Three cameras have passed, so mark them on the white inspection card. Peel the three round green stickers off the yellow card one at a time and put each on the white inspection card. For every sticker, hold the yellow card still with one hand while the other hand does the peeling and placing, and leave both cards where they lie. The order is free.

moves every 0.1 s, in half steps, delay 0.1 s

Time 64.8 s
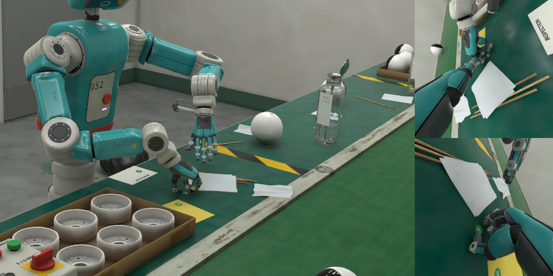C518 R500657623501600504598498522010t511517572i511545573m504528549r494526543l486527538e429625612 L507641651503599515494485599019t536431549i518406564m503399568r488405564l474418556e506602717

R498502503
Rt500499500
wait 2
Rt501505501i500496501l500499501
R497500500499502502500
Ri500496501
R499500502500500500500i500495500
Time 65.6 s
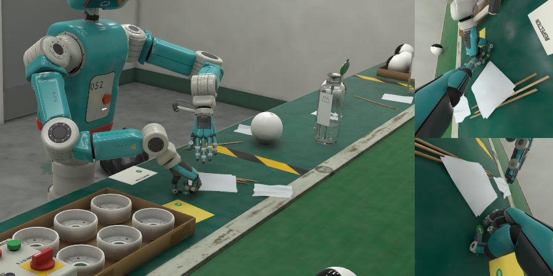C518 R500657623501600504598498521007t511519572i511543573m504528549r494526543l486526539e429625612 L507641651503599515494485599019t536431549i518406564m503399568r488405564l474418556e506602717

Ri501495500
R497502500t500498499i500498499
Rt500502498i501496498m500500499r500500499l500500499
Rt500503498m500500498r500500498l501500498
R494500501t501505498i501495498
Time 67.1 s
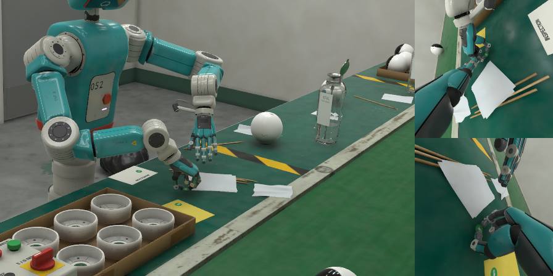C518 R500655623501600504598498521006t511520572i512541573m504529544r494527539l486527536e430624611 L507641651503599515494485599019t536431549i518406564m503399568r488405564l474418556e506602717

hold
hold
hold
R489496505500498500500
R482494509500496500500
R474494513500494500500
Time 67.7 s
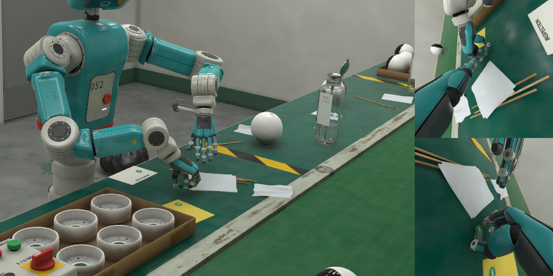C518 R500654623501600504598498521005t511520572i511541573m504529544r494527539l486527536e429624611 L507641651503599515494485599019t536431549i518406564m503399568r488405564l474418556e506602717

R467496516500492500500 L496500499
R456496518500488500500 L491502491
R448496522500486500500 L487504484
R440498526500484500500 L481506472
R433498529500484500500i500497499r500500501 L476510461
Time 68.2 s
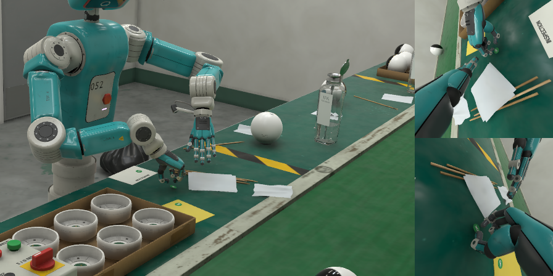C518 R491653627501600504596498529004t512521571i512540573m504529544r494527539l486527536e421625609 L506641650503599515494485599019t536431549i518406564m503399568r488405564l474418556e506603715

R433500529500484500500t499502501i500497501m500499505r500499504l500499504 L472516453
R457500519500488500500t499503501i500497501 L478512468
Rt500503501i501497501m500500504 L491504489
Rt500503501i500496500 L497500500500500500500e502492494
Rt500503500 Le502492497
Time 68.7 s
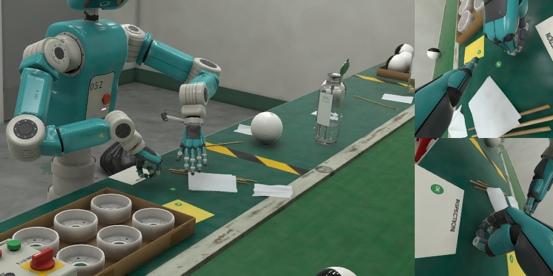C518 R478653633501600504591498541000t511525572i512536573m504528549r494526543l486526539e411623607 L501644641503599516494485599019t536431549i518406564m503399568r488405564l474418556e505606706

Rt500504500
Rt500501499i500498499
R508496499t500499499i500500499 L501498506
R522492493500502500500t500495499i499505499 L505496513
R539492486t500492500i499510500 L510492521
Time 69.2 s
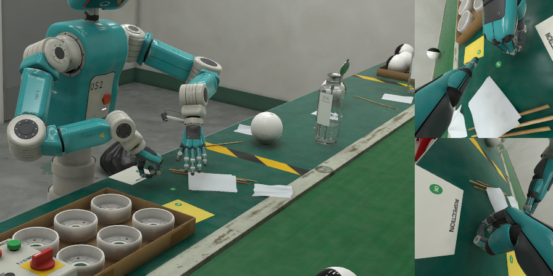C518 R479653632501600504591498541000t511526572i512534573m504529549r494526543l486526540e412623607 L501644641503599516494485599019t536431549i518406564m503399568r488405564l474418556e506604706

R554492482500504500500t500492501i499510500 L515490527
R553496483t500494500i499507500 L516492526
R541500487 L512492521
R523500492498502499500 L505494513
hold
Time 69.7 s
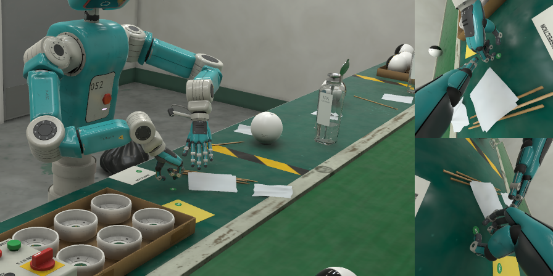C518 R491652628500600504592498539010t511517572i511545573m504529549r494526543l486526540e423624608 L504643646503599515494485599019t536431549i518406564m503399568r488405564l474418556e506603712

hold
hold
R502514501
R506528502
R503526502502500501500
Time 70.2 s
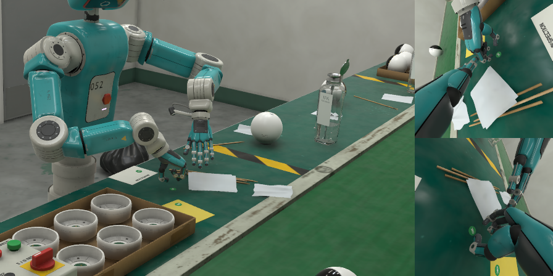C518 R492653627501600504593498538011t511517572i511545573m504529549r494526543l486526540e424624609 L505642647503599516494485599019t536431549i518406564m503399568r488405564l474418556e506603713

R500516503
R499508502
R497506500
hold
hold
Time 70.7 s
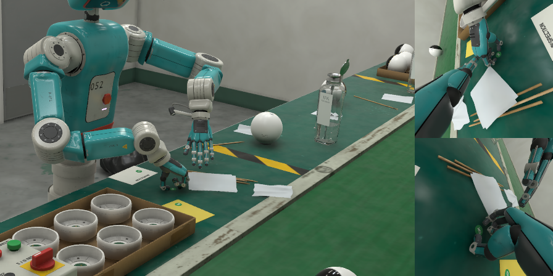C518 R493657628500600504592498538010t511517572i511545573m504529549r494526543l486526540e424625610 L505642647503599516494485599019t536431549i518406564m503399568r488405564l474418556e506603713

Rt500500501
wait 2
R497500500498500499500
R496498502i500499501
Rt501500501
R496500502t501499501
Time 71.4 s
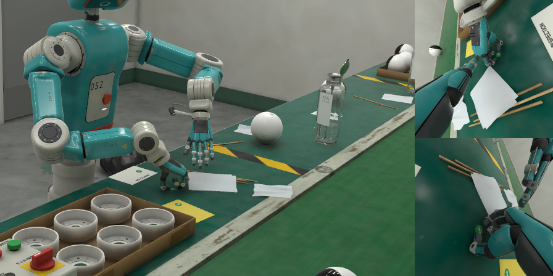C518 R493657628501600504592498538010t511517572i511545573m504529549r494526543l486526540e424625610 L505642647503599516494485599019t536431549i518406564m503399568r488405564l474418556e506603713

R496502502
hold
R496504502
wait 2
R496502502t501504500i501495500
R496500502
Ri501495500
Ri500495500
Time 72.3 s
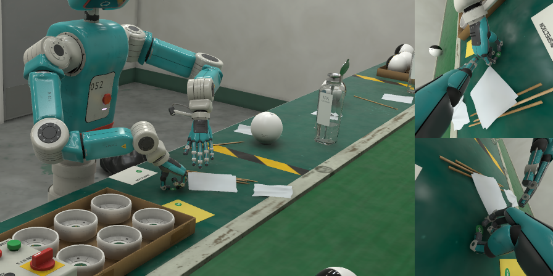C518 R492657628501600504593498538005t511520572i512542573m504529549r494526543l486526540e424625610 L505642647503599516494485599019t536431549i518406564m503399568r488405564l474418556e507603713

Rt500502500i500495500
Rt500499499i500498499
Rt500503498i501495497m500500498r500501499l500500498
Ri501496497r500500498l501500498
Rt500505498i501495498m500500498
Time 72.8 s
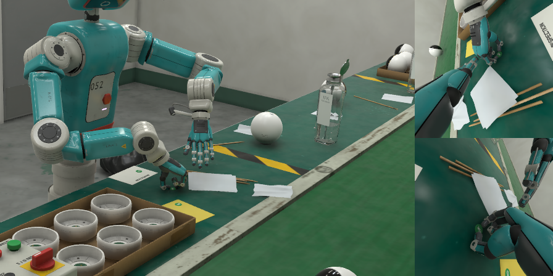C518 R493657628501600504592498538005t511520572i512541573m504529548r494527543l486526539e424625610 L505642647503599516494485599019t536431549i518406564m503399568r488405564l474418556e507603713

Rm500500498r500500498l501500498
Rt500503499i500496499m500500498
R499500502m500500498
hold
Rr499501499l500501500
R497502500
hold
Rt501504499i501496499
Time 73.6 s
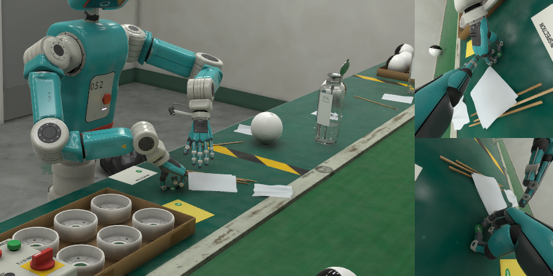C518 R493657628501600504592498538005t511519572i512540573m504529545r493527540l486527536e424625610 L505642647503599516494485599019t536431549i518406564m503399568r488405564l474418556e506603713

Rt501505499i501495499m500500499l500500499
Ri501495498r500500499
R499498502
R499492502m500500499
R497486500
R496482502t500504498i500497499
R498486503m500500501
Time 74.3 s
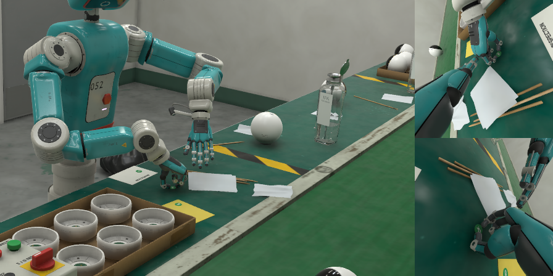C518 R493656628501600504593498538005t511519572i512540573m504529544r493527539l486527535e424625610 L505642647503599516494485599019t536431549i518406564m503399568r488405564l474418556e506603713

R499494502r500500501l500500501
hold
hold
R493498503
R489496505500498500500
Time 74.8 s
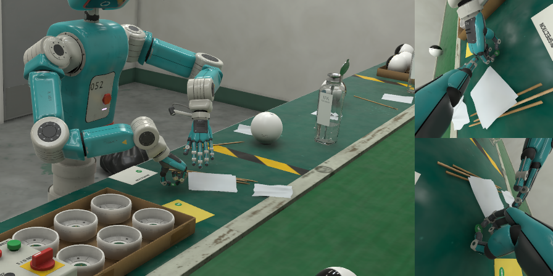C518 R493654628501600504593498538005t511520572i511541573m504529544r493527540l486527536e424624609 L505642647503599516494485599019t536431549i518406564m503399568r488405564l474418556e506603713

R483496507
R476496510500496500500
R465496515500494500500
R457498519500494500500
R448500522500492500500
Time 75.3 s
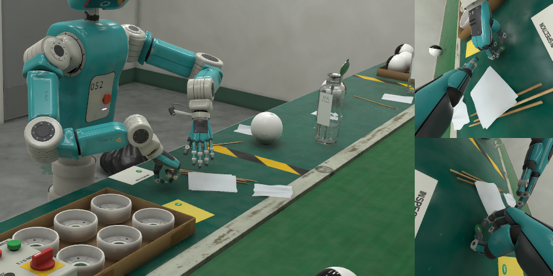C518 R487654630501600504591498541005t511520572i511541573m504529544r493527540l486527536e420624608 L505642647503599516494485599019t536431549i518406564m503399568r488405564l474418556e506603713

R442500523500490500500
R441498525500490500500
R441500525500490500500
R445500523500492500500
R452500520500492500500
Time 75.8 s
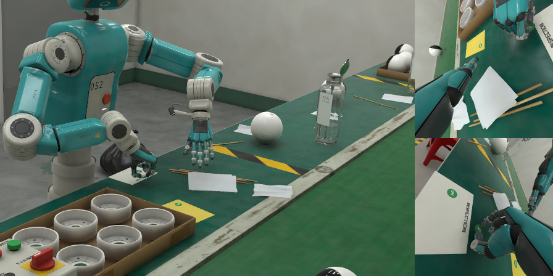C518 R474654635501600504588498547005t511520572i511541573m504529544r493527540l486527536e408623606 L505642647503599516494485599019t536431549i518406564m503399568r488405564l474418556e506603713

R464502516t501503499i501496498
R472502512500496500500
R482502509
R488502506500498500500
hold
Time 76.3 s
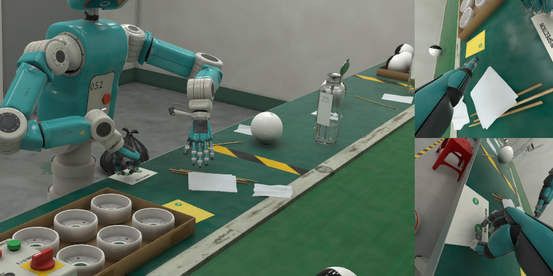C518 R464654639501600504585497552005t512520572i512541573m504529544r493527540l486527536e401620606 L505642647503599516494485599019t536431549i518406564m503399568r488405564l474418556e506603713

hold
hold
hold
L493502493
L485506482
R497500500 L478512468
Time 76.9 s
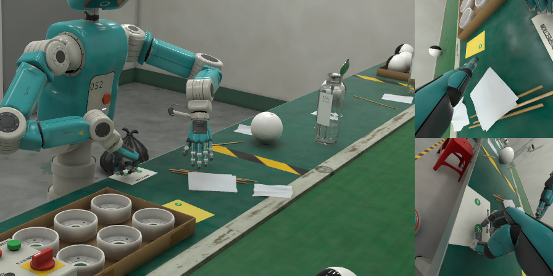C518 R463655640501600504585497552005t512520572i512540573m504529544r493527540l486527536e400620606 L504643646503599516494485599019t536431549i518406564m503399568r488405564l474418556e506603712

L474516457
L467524450
L463530445
L467534450
L473534462
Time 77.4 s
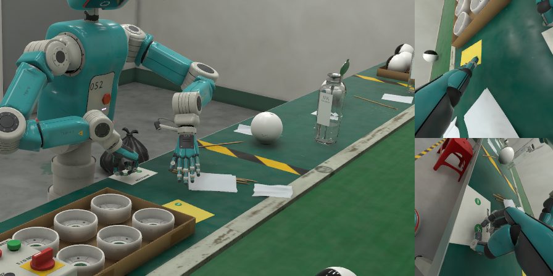C518 R463655639501600504585497552005t512520572i512540573m504529544r493527540l486527536e400620606 L496649633503599516494484599019t536431549i518406564m503399568r488405564l474418556e503607699

L483530476
L491524489
L496514499
hold
hold
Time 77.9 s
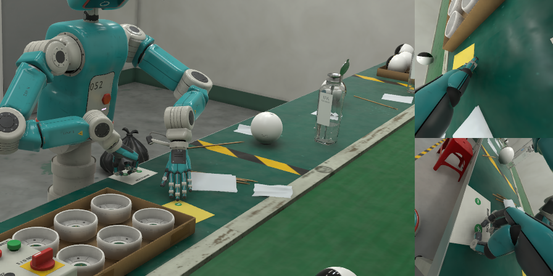C518 R463655639501600504585497552005t512520572i512540573m504529544r493527540l486527536e400620606 L493656628503599516494484599019t536431549i518406564m503399567r488405564l474418556e499611693

hold
hold
hold
L500498503
L502498504
Rt499503499
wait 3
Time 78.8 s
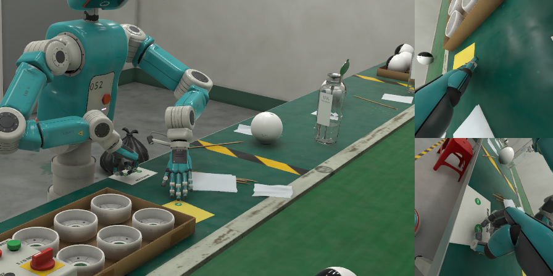C518 R463655639501600504585497552005t511520572i512540573m504529544r493527540l486527536e400620606 L493655628503599516494485599019t536431549i518406564m503399567r488405564l474418556e500611693

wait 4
L498500503
hold
L498502503
L498502503
L498502503
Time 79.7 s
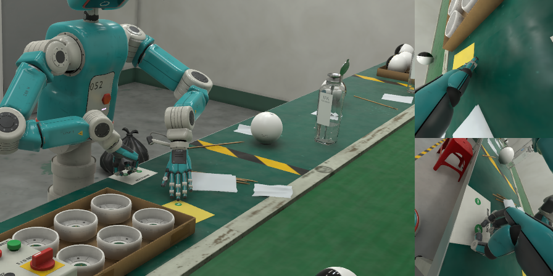C518 R463655639501600504585497552005t511520572i512540573m504529544r493527540l486527536e400620606 L493656628503599516494485599019t536431549i518406564m503398567r488405564l474418556e499611693

Lm500501501
Rt501503499 Lm500501501
L499500502
hold
Lm500502502
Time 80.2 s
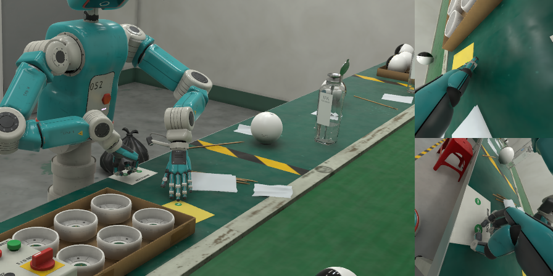C518 R463655639501600504585497552005t511520572i512540573m504529544r493527540l486527536e400620606 L493656628503599515494485599019t536431549i518406564m503398566r488405564l474418556e499612693

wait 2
L499502504m500502503
Lm500501502
R500500503 Lm500502503
R501506506499500502500 L499500502
R503510507 Lm500502502
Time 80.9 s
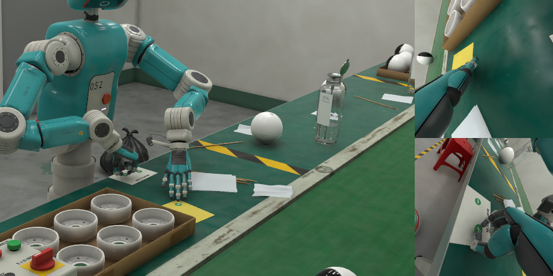C518 R463655639501600504585497552005t511519572i512540573m504529544r493527540l486527536e400620606 L493656628503599515494485599020t536431549i518406564m503397566r488405564l474418556e499612693

R501510506
R498508503 L499502502m501502502
R499504502 Lm501503504
R499502502
hold
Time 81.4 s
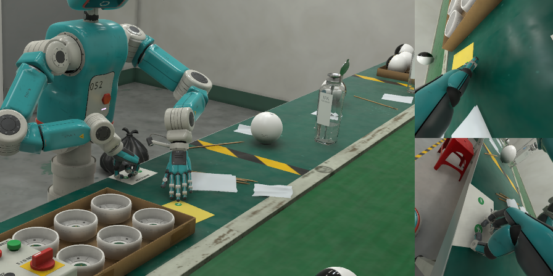C518 R464657640500600504585498552005t511519572i512540573m504529544r493527540l486527536e401621607 L493656628503599515494485599020t536431549i518406564m503398566r488405564l474418556e499612693

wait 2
Rt501503499i501495498
Rt500502500i500498499
R499500502t499500500i499500500 Lm500504503
Rt500498500i500502500
Rt500496500i500504500 Lm500503503
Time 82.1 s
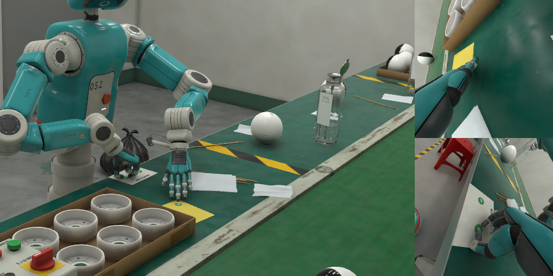C518 R464657640500600504585498552005t511519572i512540573m504529544r493527540l486527536e401621607 L493656628503599515494486599019t536431549i518406564m503398566r488405564l474418556e499612693

Lm500504504
Lm500503503
Lm500504504
Lm500504504
Rt500498501 Lm500505505
hold
R499496502 Lm500505505
R499494502
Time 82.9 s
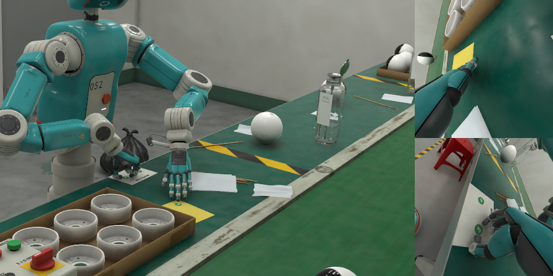C518 R464657640500600504585498552011t511516572i512544573m504529544r493527540l486527536e401621607 L493656628503599515494485599019t536431549i518406564m503399566r488405564l474418556e499612693

R501492498t500501500i500501500m500500501r500500501 Lm500505505
R504488491500504500500m500500502l500500501
R505488482502508501500m500500503r500499502 Lm501505506
R507490473500510500500t500501500m500500503r500499502
R511490464500514500500l500500501
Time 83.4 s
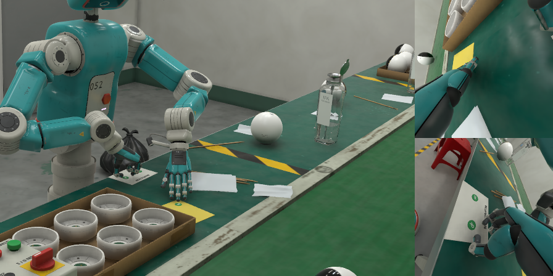C518 R464655638500600504587498550011t511516572i512545573m504529546r493527541l485527537e401620606 L493656628503599515494485599019t536431549i518406564m503399566r488405564l474418556e499612693

R514490451500518500500r500500501
R518490442500522500500m500500501r500500501
R522492433500526500500l501499502
R532492430498528499500
R539492430498530499500l500500501 Lm500505506
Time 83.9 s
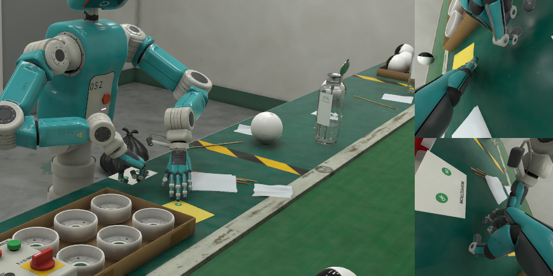C518 R470653621500600505595498531011t511516572i512545573m504529549r493526543l486526539e401616603 L493656628503599515494486599019t536431549i518406564m503399567r488405564l474418556e499612693

R549492437500532500500
R558494448500530500500
R562496463500526500500l501500500
R560498476497524500500 Lm500506506
R552498488497520500500
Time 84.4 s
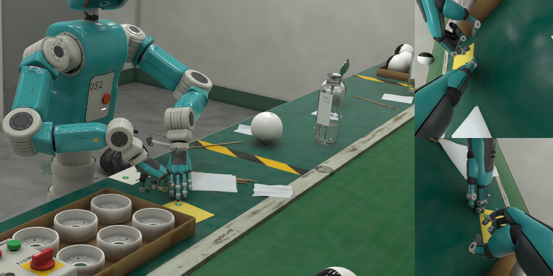C518 R484651607501600504600499505011t511516572i512545573m504529549r493526543l486526539e411619603 L493656628503599514494486599019t536431549i518406564m503398567r488405564l474418556e499612693

R545498495500514500500
R537500499500510500500 L497500505m500505505
R528502502498508499500
R518502503 L499502504
Lm501505505
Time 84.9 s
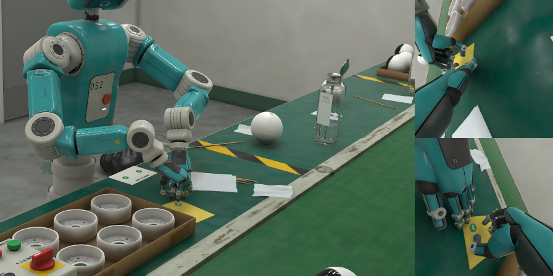C518 R495652605502600504600499494011t511516572i512545573m504529549r493526543l486526539e423621606 L493656628503599515494486599019t536431549i518406564m502399567r488405564l474418556e499612693

hold
R498498503
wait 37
Lm500505506
hold
Lm500505505
Lm500508508
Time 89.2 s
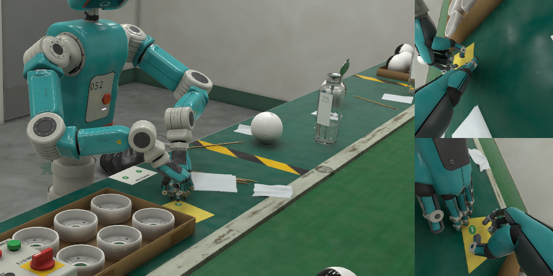C518 R496652605502600503600498494011t511516572i512545573m504529549r493526543l486526539e424621606 L493656628503599515494486599019t536431549i518406564m503398567r488405564l474418556e499612693

Lm500508508
R500502503500502500500 Lm500505504
R505514506 Lm500504503
R507522507500502500500 L499502504m500504503
R504520505 Lm500504502
R500514503
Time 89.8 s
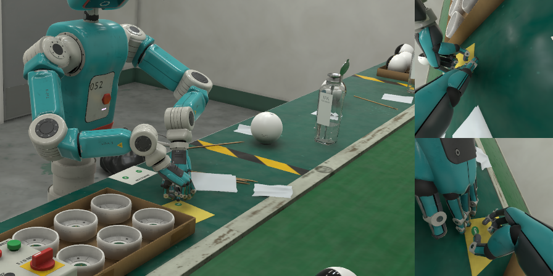C518 R497655606502600504600498493011t511516572i512545573m504529549r493526543l486526539e425622607 L493656628503599514494486599018t536431549i518406564m503400569r488405564l474418556e499612693

R499508502 Lm500504502
R499504502 Lm500503502
Lm500501501
Ri499500500 Lm500503504
Lm500501501
L498502503m500504505
R499502502 Lm501502503
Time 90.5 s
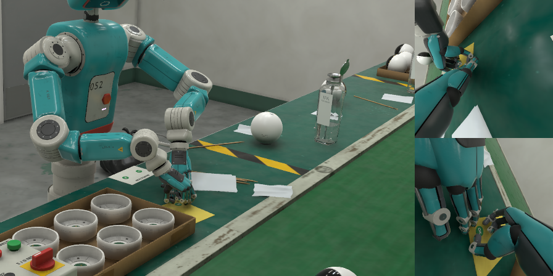C518 R497657606502600503600498493011t511516572i511545573m504529549r493526543l486526539e425623608 L493656628503599515494485599019t536431549i518406564m503399566r488405564l474418556e499612693

Lm501502503
Rt499501501 Lm501504504
Lm501505505
Ri499501501
Lm501507507
R500502503
R505502503
R505502503 Lm501505506
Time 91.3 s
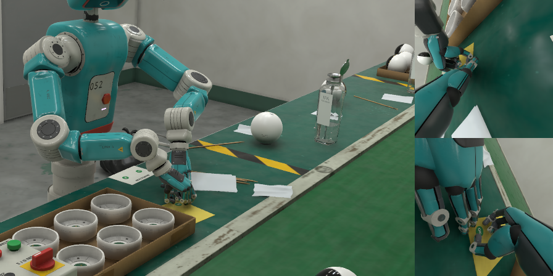C518 R497657606502600503600498493010t511517572i511545573m504529549r493526543l486526539e425623608 L493656628503599515494485599019t536431549i518406564m503399567r488405564l474418556e499612693

R505502503 Lm501505506
R506502502
R506502502t501502501
hold
Rt501505500 Lm502505506
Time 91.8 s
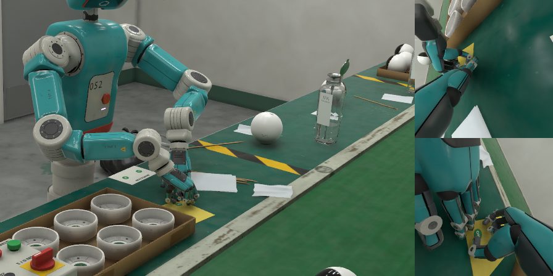C518 R498657606502600503600498493014t510513572i511545573m504529549r493526543l486526539e427623609 L493656628503599515494486599019t536431549i518406564m502398567r488405564l474418556e499612693

R500502503t501506500i500500499
R500502503t501505500 Lm502505505
hold
Rt500501500i500498500 Lm501505505
R498496503t501506497i502492497m500500499r500501499l500500499
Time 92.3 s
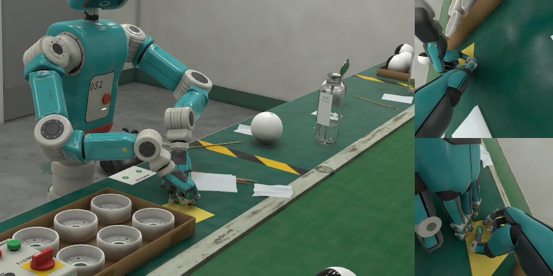C518 R499657606502600503600498493009t511519572i511546572m504529549r493526543l486526539e427623609 L493656628503599514494486599019t536431549i518406564m503399568r488405564l474418556e499612693

R498492503t502512494i503486493m500500498r500500498l500500498
R493492503t500497501i500502501m499500500r500500501l500499500 Lm501504504
R489496502501498498500i498507503m500500501l500500501
R489502502r500500501 L498502503m501504503
R494504501 Lm501504503
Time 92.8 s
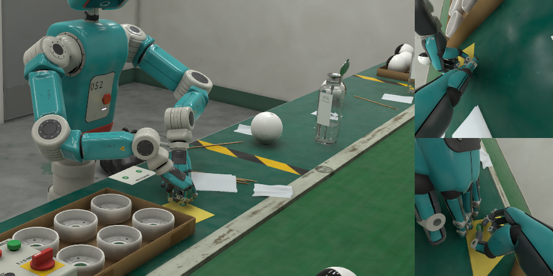C518 R497656606502600504600498494007t511519572i512543572m504529549r493526544l486526539e426623608 L493656628503599514494486599019t536431549i518406564m503399568r488405564l474418556e499612693

R499504502 Lm501504502
L499502504m501503502
Lm501503501
Lm501504502
L498500503m500503502
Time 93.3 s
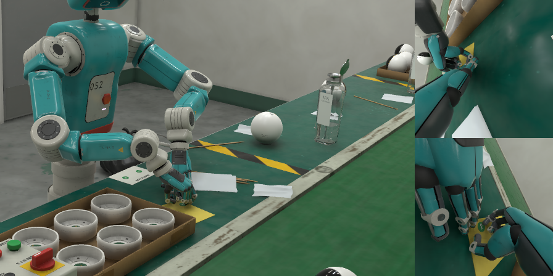C518 R497657606502600504600498494010t511517572i511545572m504529549r493526543l486526539e425623608 L493656628503599515494485599019t536431549i518406564m503399566r488405564l474418556e499612693

Lm500503503
Rt499500500i499501501 L498502503
R499496502497502500500
R499492502
R503494502 Lm501503504
R508498503
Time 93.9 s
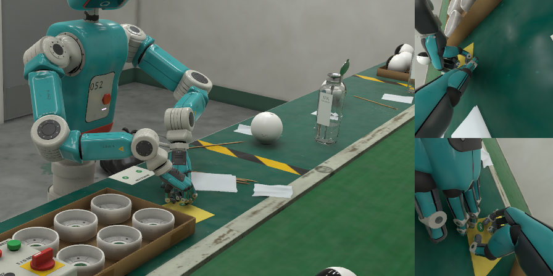C518 R497656606502600503600498493010t510517572i511545573m504529549r493526543l486526539e425623608 L493656628503599515494485599019t536431549i518406564m503399566r488405564l474418556e499612693

R508502503 Lm500504505
R503504502i500500499
R499504502
R498502503t501500500 Lm501504505
R498502503
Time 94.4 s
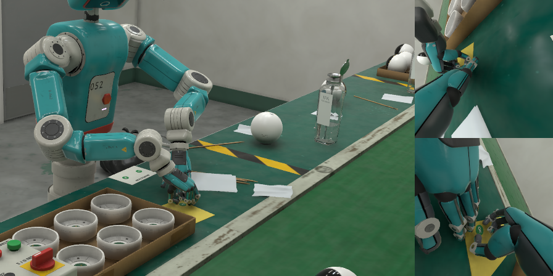C518 R499657606502600503600498493010t510517572i511546573m504529549r493526543l486526539e427623609 L493656628503599515494485599019t536431549i518406564m503399566r488405564l474418556e499612693

Lm501506507
Ri500499501 Lm501505506
hold
Rt501504501i500496501
Ri501495501
Lm500504505
Ri501495500
R499500502t500497500i500495500 Lm500504504
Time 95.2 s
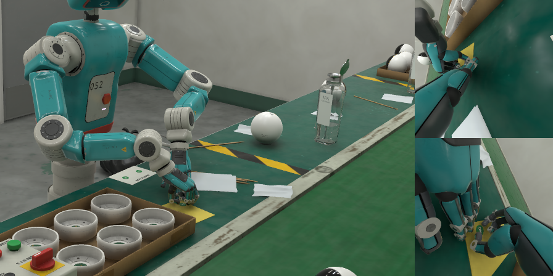C518 R499657606502600503600498493006t511520572i512542573m504529549r493526543l486526539e427623609 L493656628503599515494486599019t536431549i518406564m503398567r488405564l474418556e499612693

Rt500500499i500497499 Lm501504505
Rt500503498i500496497m500500498r500500498l500500498 Lm501505505
R496502502i501496497 Lm500504504
Rt501505499i501496499m500500498
Rm500500498r500500498l501500498 L498500503m500504504
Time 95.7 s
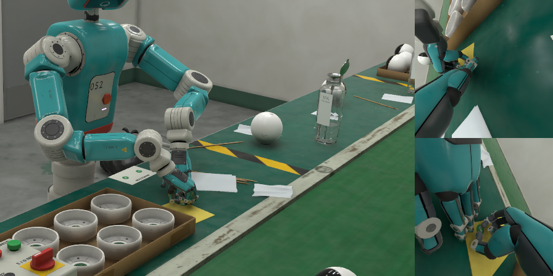C518 R499657606502600503600498493002t511521571i512537571m504529547r493526542l486526538e427623609 L493656628503599514494486599019t536431549i518406564m503398567r488405564l474418556e499612693

Ri500498500m500500498 Lm500505505
Rt500503499i500498500m500500498
R499500502t500503499i500498500m500500498r500501499l500500499
Rt500503499i500498500 L499502504
Rt500503499i500498500r500501499
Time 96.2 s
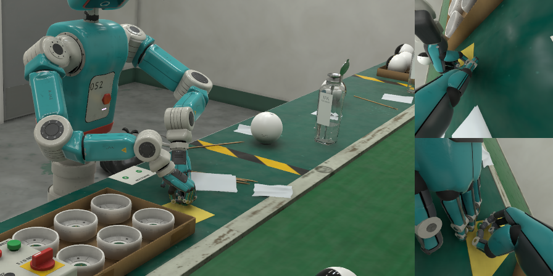C518 R499657606502600503600498493000t512524571i513534571m505529545r494526540l486526536e427623609 L493656628503599515494485599019t536431549i518406564m503399567r488405564l474418556e499612693

Rm500500499l500501499
Rt500504499i500498500
hold
R494500501t500501500i500502501m500500501l500500501 Lm501505505
R490500500t500496501i499508502m500500503r500499502l500500502
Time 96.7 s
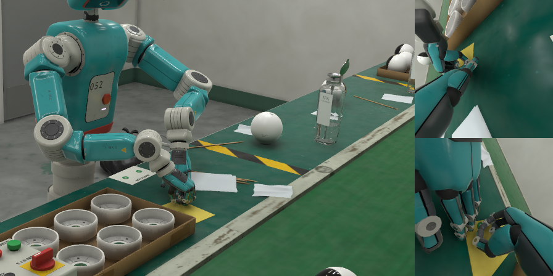C518 R499657606502600503600498493000t512525571i513532571m505529543r494527539l486527535e427623609 L493656628503599515494485599019t536431549i518406564m503399567r488405564l474418556e499612693

R487498498t499492502i498512502r500499504l500499503
R486498495t499491502i498511502m499500504
R487498494t499492501i498510501m499500504l500499502
R490498493t499493501i499507501r500500501l500499502
R493500493m500500501 Lm500505506
